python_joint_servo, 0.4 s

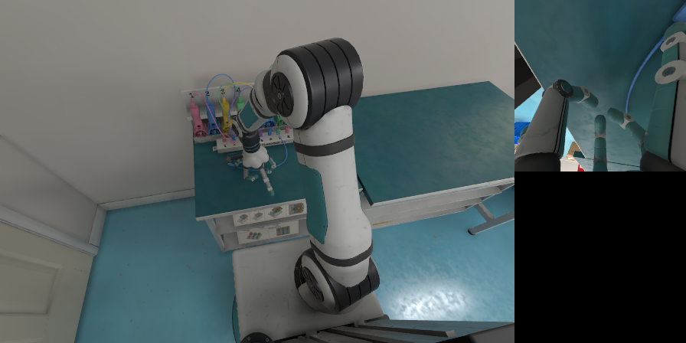R joints -15 28 115 -10 49 81, 478 81 33, -16 -17 -97, 52 -85 6, 22, tips 0 -19 133, 113 -36 129, 11 15 133, -11 15 133, -113 -37 129. Torso joints 622. Base. Head -10 56. Camera 12 175 756, 55 -10 -83, -17 -99 0
arm.servo_j([-0.264, 0.496, 2.010, -0.166, 0.847, 1.414])
arm.gripper.move(0.022)
arm.move_thumb(0.000, -0.019, 0.133)
arm.move_index(0.113, -0.036, 0.129)
arm.move_middle(0.011, 0.015, 0.133)
arm.move_ring(-0.011, 0.015, 0.133)
arm.move_little(-0.113, -0.037, 0.129)
torso.move(0.622)
base.move(0.000, 0.000, 0.000)
head.move(-0.172, 0.973)

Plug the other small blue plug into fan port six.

arm.servo_j([-0.273, 0.463, 1.996, -0.134, 0.864, 1.255])
arm.move_thumb(0.000, -0.018, 0.133)
